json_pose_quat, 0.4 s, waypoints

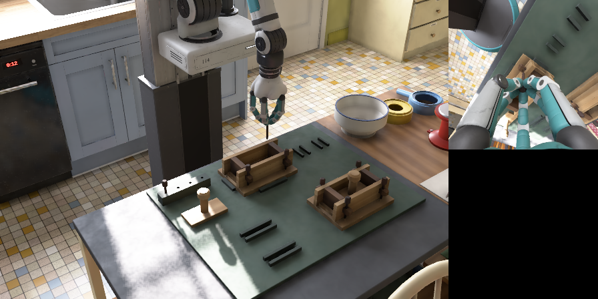R 405 12 156, 0 -1 -100, 94 -33 0, 9, tips 0 -14 146, 12 -4 146, 7 9 146, -7 10 146, -13 -4 146. Base. Camera 1406 -825 956, -68 46 -57, 57 82 -2
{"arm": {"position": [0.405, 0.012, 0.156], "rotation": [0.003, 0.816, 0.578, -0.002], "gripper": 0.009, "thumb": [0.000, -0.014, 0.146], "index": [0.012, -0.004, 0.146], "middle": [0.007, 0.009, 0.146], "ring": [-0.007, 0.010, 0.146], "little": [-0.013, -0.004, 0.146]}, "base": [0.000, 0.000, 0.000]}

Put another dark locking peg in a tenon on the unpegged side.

{"arm": {"position": [0.406, 0.012, 0.147], "rotation": [0.000, 0.816, 0.578, 0.000], "gripper": 0.000, "thumb": [0.000, -0.005, 0.141], "index": [-0.002, 0.001, 0.138], "middle": [-0.002, -0.002, 0.137], "ring": [0.001, -0.001, 0.137], "little": [0.001, 0.001, 0.137]}}
